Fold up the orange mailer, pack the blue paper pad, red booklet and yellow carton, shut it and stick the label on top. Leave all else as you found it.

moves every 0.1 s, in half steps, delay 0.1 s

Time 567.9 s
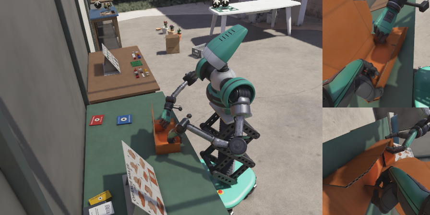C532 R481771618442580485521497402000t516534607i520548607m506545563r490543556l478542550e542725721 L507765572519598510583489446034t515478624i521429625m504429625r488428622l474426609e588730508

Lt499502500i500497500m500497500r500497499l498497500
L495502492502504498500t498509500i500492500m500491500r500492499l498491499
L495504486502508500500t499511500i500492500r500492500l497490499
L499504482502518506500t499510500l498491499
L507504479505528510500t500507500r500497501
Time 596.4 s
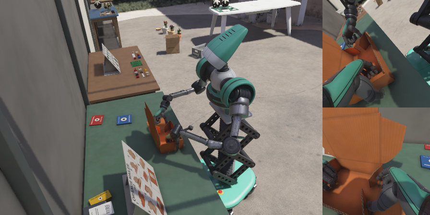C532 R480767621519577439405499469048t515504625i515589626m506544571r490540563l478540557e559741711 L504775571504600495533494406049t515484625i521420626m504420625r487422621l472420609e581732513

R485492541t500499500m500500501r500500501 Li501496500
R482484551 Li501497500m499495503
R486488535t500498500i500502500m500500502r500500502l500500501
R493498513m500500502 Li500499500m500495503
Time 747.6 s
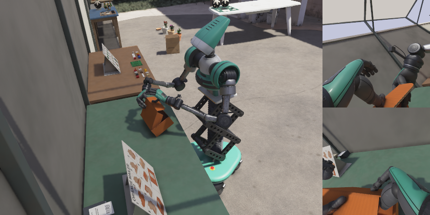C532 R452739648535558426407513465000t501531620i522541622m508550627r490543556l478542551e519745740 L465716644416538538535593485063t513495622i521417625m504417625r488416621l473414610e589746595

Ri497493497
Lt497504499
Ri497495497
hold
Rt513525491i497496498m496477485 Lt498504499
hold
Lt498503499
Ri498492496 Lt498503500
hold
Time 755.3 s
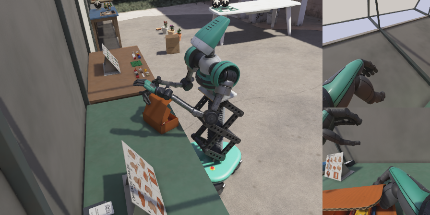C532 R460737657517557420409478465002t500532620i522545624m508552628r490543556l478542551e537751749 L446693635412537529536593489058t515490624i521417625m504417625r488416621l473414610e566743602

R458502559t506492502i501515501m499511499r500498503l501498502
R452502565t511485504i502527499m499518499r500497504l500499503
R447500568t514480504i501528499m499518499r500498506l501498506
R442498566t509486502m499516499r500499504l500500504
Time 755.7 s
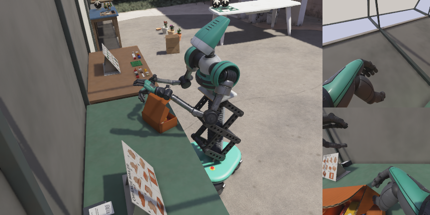C532 R451738670517557420409478465029t507521623i524563625m507566626r490541559l478540553e534748755 L446693635412537529536593489058t515490624i521417625m504417625r488416621l473414610e566743602

R453496551t505494501i500509501m499509499l500500502
R478498526t502501501i500502501r500500502l500500502
Rt501504501m500501500r500500502
Rt501505500r500500502
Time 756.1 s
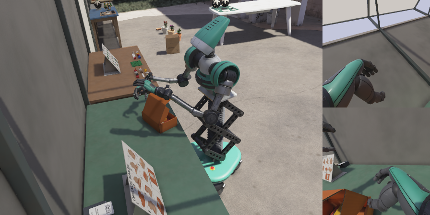C532 R443738679517557420409478464051t515512625i524578625m506578625r490540563l478540557e529745758 L446693635412537529536593489058t515490624i521417625m504417625r488416621l473414610e566743602

Rr500500502l501500501
Rr500500502 B500497503
Rt500501500 B499488511
Rl500499501 B498477522
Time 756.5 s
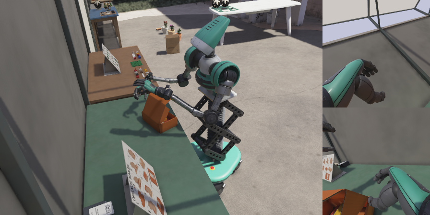C532 R443738678518558420409478464046t515516624i524577625m506577625r490540565l479540559e529745758 L446693635412537528536593489058t515490624i521417625m504417625r488416621l473414610e566743603

B498465532
B498457539
R496500506 B498452544
B498452546
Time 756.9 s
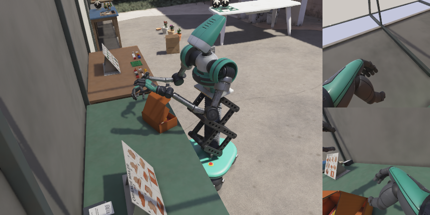C532 R439738679525558422414478455046t515517624i524577625m506577625r490540566l478539560e518745766 L446693636409537519536593492058t515490624i521417625m504417625r488416621l473414610e569743614

B498454544
B498460538
B499469529
B499481518
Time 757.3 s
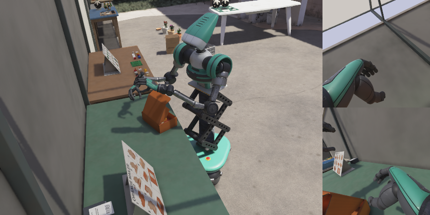C532 R434738679535557426420478445046t515517624i524577625m506577625r490540566l478539560e501745775 L446693637408537508537593497058t515490624i521417625m504417625r488416621l473414610e571743631

hold
hold
hold
hold
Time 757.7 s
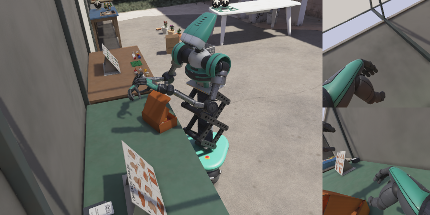C532 R433738678536558427421478443046t515517624i524577625m506577625r490540566l478539560e497745776 L447693637407537506537593498058t515490624i521417625m504417625r488416621l473414610e571743635

hold
hold
hold
hold
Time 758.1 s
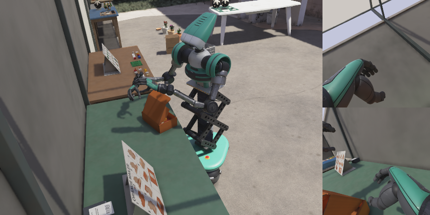C532 R433738678536557427421478443046t515517624i524577625m506577625r490540566l478539560e497745776 L446693637407537506537593498058t515490624i521417625m504417625r488416621l473414610e571743635

hold
hold
R480532465507486481500 L525500518502502506500
R461562431512472465500 L551502535505502512500
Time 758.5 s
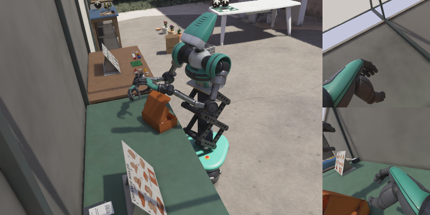C532 R433738677538557427421479442046t515517624i524577625m506577625r490540566l478539560e497745776 L447693637407537506537593498058t515490624i521417625m504417625r488416621l473414610e571743635

R459564425511468463500 L552504532505502512500
R465556434512472467500 L544502527505502512500
R476550438512476471500 L544502529505502512500
R501554426510480475500 L551504535505502512500
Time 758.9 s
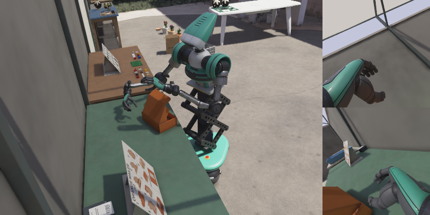C532 R425752663567549444434505425046t515517624i524577625m506577625r490540566l478539560e480737757 L458693644404528509528596501058t515490624i521417625m504417625r488416621l473414610e580748640

R530560416509484481500 L555504538507502516500
R560556416505492490500 L557508536507504518500
R577546424 L555514536507504518500
R576534443 L551520535509504519500
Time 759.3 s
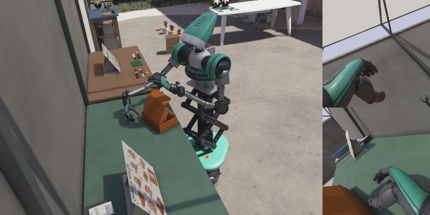C532 R433763646578542453443516419046t515517624i524577625m506577625r490540566l478539560e475728738 L469695651402517511517598505058t515490624i521417625m504417625r488416621l473414610e592751644

R565522461 L546522533510504521500
R555514478 L544524531510504523500
R543508489 L544528529510506523500
R524504496 L544532529510506523500
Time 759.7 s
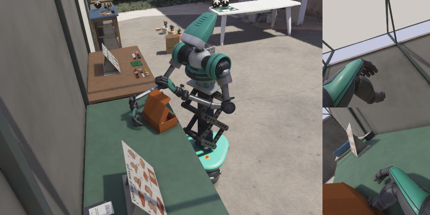C532 R447767638577542453443516420046t515517624i524577625m506577625r490540566l478539560e484736737 L480699659401499514501599512058t515490624i521417625m504417625r488416621l473414610e605750643

L538528527510504521500
Rt500499500 L521518517505502512500
L506504506500502504500
hold
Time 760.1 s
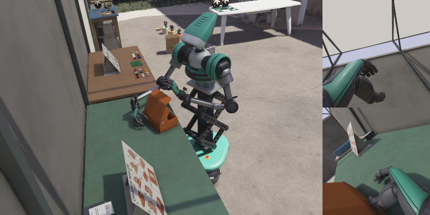C532 R449768638577542453443516420045t515517624i524577625m506577625r490540566l478539560e486738738 L486703663402487516490598517059t515490624i521417625m504417625r488416621l473414610e611748641

L500500500
L500504500
Rt500499500 L496518494500502500500
L493530488500504500500
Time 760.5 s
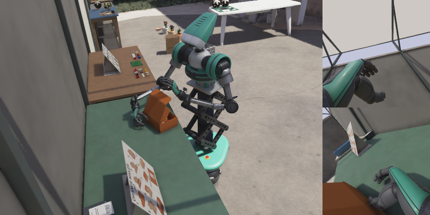C532 R449768638577542453443516420046t515517624i524577625m506577625r490540566l478539560e486738738 L486704663402487516490598517059t515490624i521417625m504417625r488416621l473414610e611748640

L495530490
Rt499498500 L498526496500502500500
Rt500499500 L500526500e497496490
L500530500500500500500e497496492
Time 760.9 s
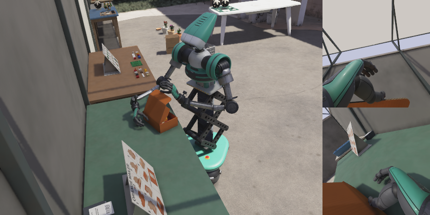C532 R449768638577542453443516420046t515517624i524577625m506577625r490540566l478539560e486738738 L485710661403487519490598517057t516488624i521417625m504417625r488416621l473414610e610747637

Rt500499500 L498532498t499502500
L496534498t498503500
L494536498
L492530497t497504500
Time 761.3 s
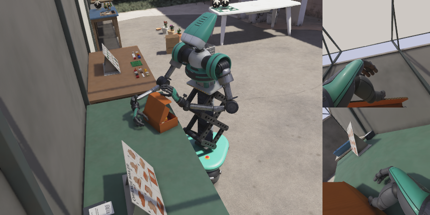C532 R449768638577542453443516420045t515517624i524577625m506577625r490540566l478539560e486738738 L486717661403486519490598518056t517487624i521417625m504417625r488416621l473414610e610746636

L494518498t497505500
Lt496505500
Rt500498500 L498502500
Lt497505500
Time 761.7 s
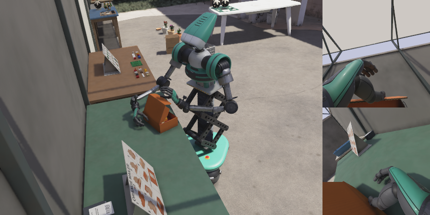C532 R449768638577542453443516420045t515517624i524577625m506577625r490540566l478539560e486738738 L485720661403487519490598518057t516489625i521417625m504417625r488416621l473414610e610746637

hold
Rt500497500 L496502498
L492512495t497504499
L487522493t497503499
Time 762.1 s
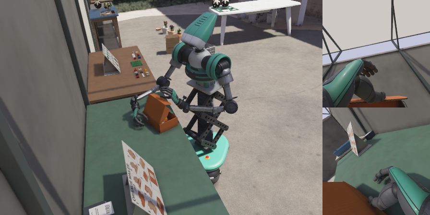C532 R449768638577542453443516420045t515517624i524577625m506577625r490540566l478539560e486738738 L485720661403487519490598518059t515490625i521417625m504417625r488416621l473414610e610746637

L485526491
L483526489
Rt501496500 L483524487t496505500
L483522489
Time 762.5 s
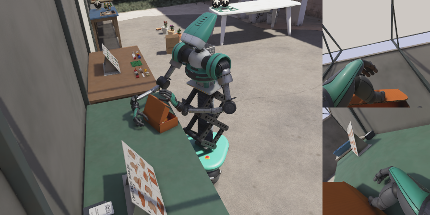C532 R449768638578542453443516420045t515517624i524577625m506577625r490540566l478539560e485738738 L482725659403486519490598518057t516489624i521417625m504417625r488416621l473414610e607747636

L489514493
hold
Lt494510500
Rt500495500
L496504496500500496500t494512499
L494506496507504485500t493512499
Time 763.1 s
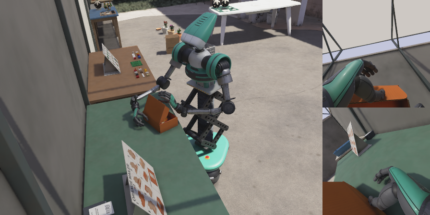C532 R449768638578542453443516420045t515518624i524577625m506577625r490540566l478539560e485738738 L481727658403486519489598518054t517485624i521417625m504417625r488416621l473414610e605747636

Rt500494500 L492508497512508475500t493513499
L492510497514510469500t492514499
L490510497514512467500t492516499
L488512497514512467500t491516499
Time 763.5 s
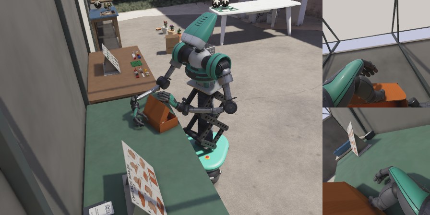C532 R449768638577542453443516419045t515518624i524577625m506577625r490540566l478539560e485738738 L480728658403499524505597525054t517485624i521417625m504417625r488416621l473414610e609746635

Rt501493501 L488514497514510469500t491516499
L488514497514510469500t490515499
Rt502491501 L488516497514510469500
L486516497514510469500t489507499
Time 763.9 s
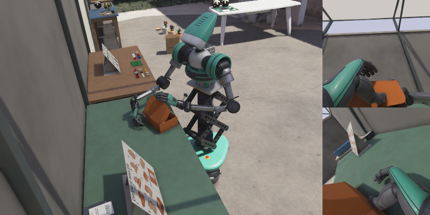C532 R448768638578542453443516419044t514518625i524577625m506577625r490540566l478539560e485738738 L479730658408518534530589534064t517495624i521417625m504417625r488416621l473414610e612744634

L486514497512510471500t489500499
Rt502491500 L490512497512512471500t489495499
L492512499512512471500t490491499
L492514499512512471500t492490500
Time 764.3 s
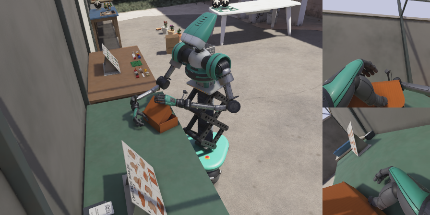C532 R448768638578542453443516420045t515517625i524577625m506577625r490540566l478539560e485738738 L477734658417535544553575540071t514502624i521417625m504417625r488416621l473414610e613746637

L490518499514512469500t494490500
Rt502490500 L490520501516514469500t496490500e474510508
L488522503516516471500t498490500
Rt503488500 L486524505516518471500t499490500
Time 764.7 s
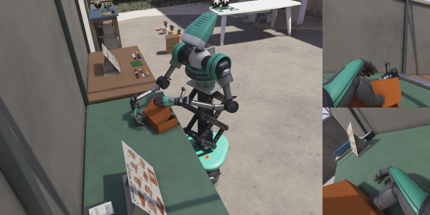C532 R448767638577542453443515420043t514520624i524577625m506577625r490540566l478539560e485738738 L477737658431549553571557541064t510496624i521417625m504417625r488416621l472415610e610749643

R508502497t503486500 L486528507514518473500t500490500
Rt504485500 L491530513507520483500t502490500
Rt504484500 L497526512498520498500t503489500
Rt504485500 L503520512491514515500t504488500
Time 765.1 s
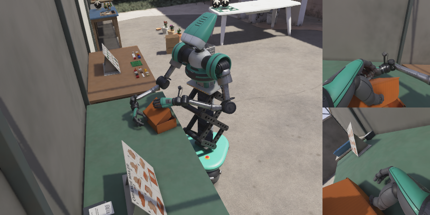C532 R448767638578542453443516419043t514519624i524577625m506577625r490540566l478539560e485738738 L477742659447558562585539536062t509494624i521417625m504417625r488416621l473414610e605748638

Rt504485501 L505510510488506525500t504487500
Rt504486501 L503504508493502519500t503487500
L498502504499502510500t502486500
Rt505487500 L496500502
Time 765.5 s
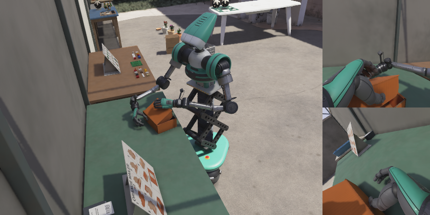C532 R448768638577542453443515420046t514516624i524577625m506577625r490540566l478539560e485738738 L478745660445558560582550528062t514493624i521417625m504417625r488416621l473414610e607746635

Lt501485500
L496502502502502506500
Rt505487501 L502514506497502516500t501485499
L509524507490502523500t501485499
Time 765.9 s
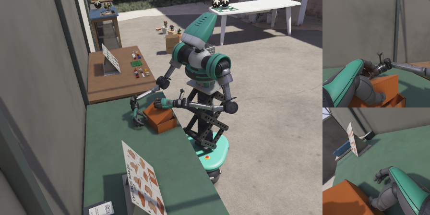C532 R448768638577542453443515420046t514517624i524577625m506577625r490540566l478539560e485738738 L478745661444558560582551527061t515492624i521417625m504417625r488416621l473414610e608746635

Rt505486501 L515528507483502517500t501485499
L517520507478506508500t500485499
L519508509475512494500
L519502509473514482500t496490499
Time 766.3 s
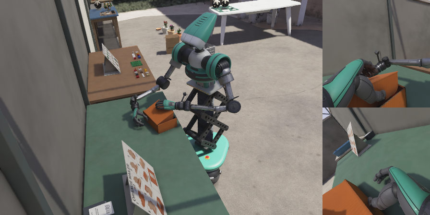C532 R448768638577542453443516420048t516515625i524577625m506577625r490540566l478539560e485738738 L482750662441560553577561517055t519486624i521417625m504417625r488416621l473414610e612743632

Rt503491499 L521504507470514476500t495496500
Rt502494499 L522504504468512474500t494501500
Rt500496499 L520506505468512472500t493504500
Rt499499500 L519506507470510472500t493504500
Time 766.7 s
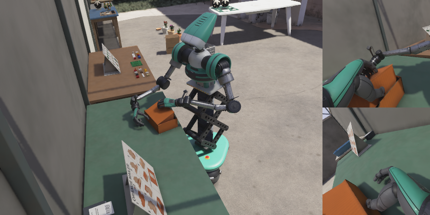C532 R449768638577542453443516420055t518508625i524577625m506577625r490540566l478539560e486738738 L487752663456579543587549498050t518480624i521416625m504414626r488415621l473414610e611741628

Rt498504500 L513506507470504470500t495505500m500504499
Rt497509500 L509508509470500468500t498505500m500505499
Rt498509500 L505508510470498468500t502506500m500506499
L503508508472498468500t503505500
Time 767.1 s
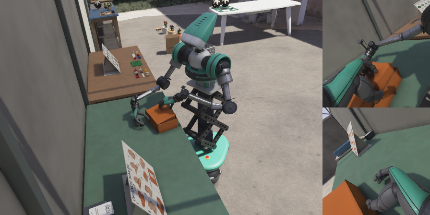C532 R449768638577542453443516420053t517510624i524577625m506577625r490540566l478539560e486738738 L490754664477594524595527486055t511485624i521416625m504414625r488416621l473414610e602741625

Rt499503500 L500510506472500470500t503503500m501505500
L500514506474500472500
L500518504480500477500
L500518502487500485500m500501501
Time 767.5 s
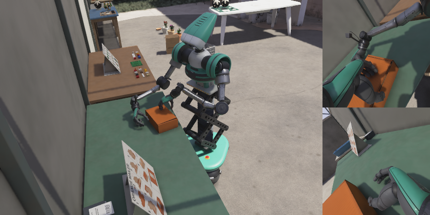C532 R449768638577542453443516420047t515516624i524577625m506577625r490540566l478539560e486738739 L491756664498600504599503483057t514490624i521416625m504418625r488416621l473414610e588741625

hold
L502510500m499498500
Lm499497500
Li501501500
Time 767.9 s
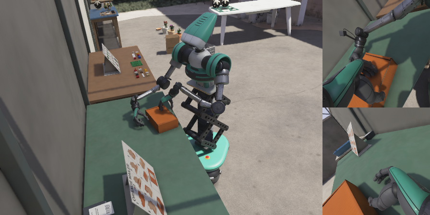C532 R449768638577542453443516420047t515516624i524577625m506577625r490540566l478539560e486738738 L491757665503600498599497484057t514490624i520416625m504419625r488416621l473414610e583740625

Li501501501m500497501
Lm500497501
R494498504t500503500i500497500m500496500 L502504498
R473488518t500505500i500495500m500495500 L503480492500500498500m500497500
R453476537i500495500m500495500 L508458475500500500500
R446458564t500504500i500495500m500496500 L524460436m500500499
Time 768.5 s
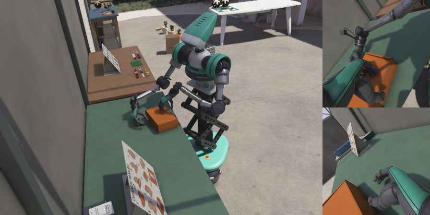C532 R447767640577542453443516420042t515518624i524575625m506574625r490540566l478539560e485738739 L492756664504600498599496484058t515490624i521417626m504416626r488416621l473414610e583740625

R450446586t500501500i500499500m500499500 L541476403i500500499m500501500
R455438595500500502500t501509498i499495499m500495498r500500499l501500499 L548486388
R455436597500500504500t500502500i500499500m500499500r500500501l501500500 L548488386
R457442601499504510500t500506499i500496499m500496499r500500499 L548488384
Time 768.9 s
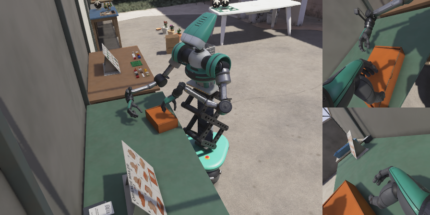C532 R436756656577543453442515420033t515522624i524571625m506571625r490540566l478539559e480736749 L499750645503600498599497484058t515490624i521417625m504416625r488416621l473414610e594734617

R463446605497508518500t501513497i500493498m500493498r500500497l500501498 L546488386
R470446608498512524500t500498500i500501500m500501500r500501500l500501500 L546488386
R472446610498514528500m500503501r500500501l500500501 L543488397
R472448610498514530500t499491502l500500501 L526492438
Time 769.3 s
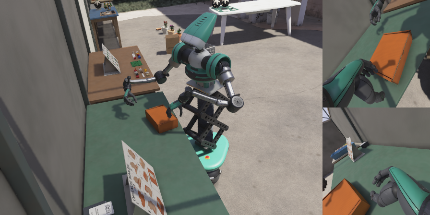C532 R428744679568552448436507424018t516533622i523565624m506565623r490540564l479540558e480736766 L508747621503600499599497483058t515490624i521417625m504416625r488416621l473414610e610724611

R472452610498514530500
R472454612498514530500 L500500500
R472454612498514530500
R474456612498514530500
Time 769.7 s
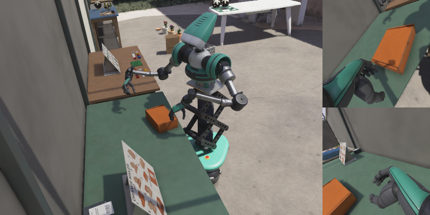C532 R421734702548565441428490431031t515523624i524570625m506569625r490540566l478539559e486735783 L512747612503600499599497484058t515490624i521417625m504416625r488416621l473414610e614721610

R474458612498514530500
R474462614498514532500
R472464614498516532500
R472468614498516530500
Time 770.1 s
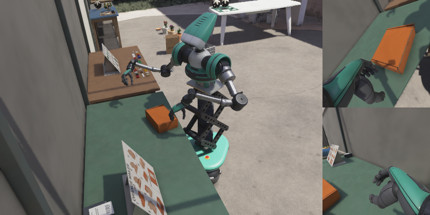C532 R415725726524573436426472440031t515523624i524570625m506570625r490540566l478540559e493734793 L512747613503600498599497484058t515490624i521417625m504416625r488416621l473414610e614721610

R472468614498514530500
R472472616498514532500
R472476616498516532500
R472478616498516530500
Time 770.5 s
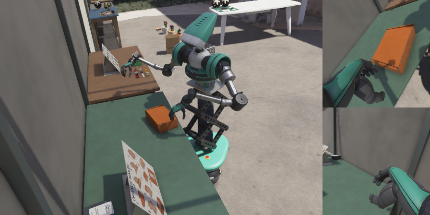C532 R408718751498575434428453448031t515523624i524570625m506570625r490540566l478540559e497735797 L512747613503600498599497484058t515490624i521417625m504416625r488416621l473414610e614721610

R472478616498516532500
R472480614498516532500
R472484614498516532500
R472486614498516532500
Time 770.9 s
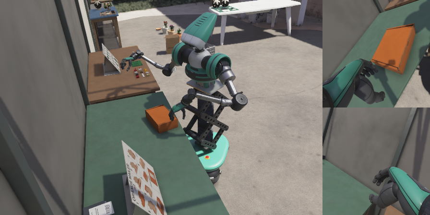C532 R401712776473571435436436457031t515523624i524570625m506570625r490540566l478540559e498734798 L512747613503600498599497484058t515490624i521417625m504416625r488416621l473414610e614721610

R472490616498516532500
R472490614498516532500
R470492614498518532500
R470492614498518534500
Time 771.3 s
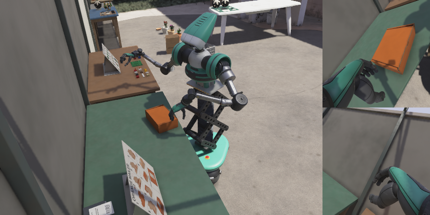C532 R394709801449560438450421465031t515523624i524570625m506570625r490540566l478540559e493730799 L512747613503600498599497484058t515490624i521417625m504416625r488416621l473414610e614721610

R473494602500516530500
R484498559501510518500
R493500519500504506500
hold
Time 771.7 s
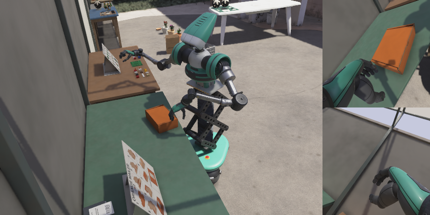C532 R389706822432547444464412470031t515523624i524570625m506570625r490540566l478540559e487721803 L512746613503600498599497484058t515490624i521417625m504416625r488416621l473414610e614721610

hold
hold
R500502500
hold
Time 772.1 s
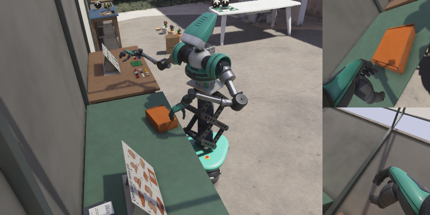C532 R389706822431547444464412470031t515523624i524570625m506570625r490540566l478540559e487721803 L512747613503600498599497484058t515490624i521417625m504416625r488416621l473414610e614721610

R498502500
hold
hold
hold
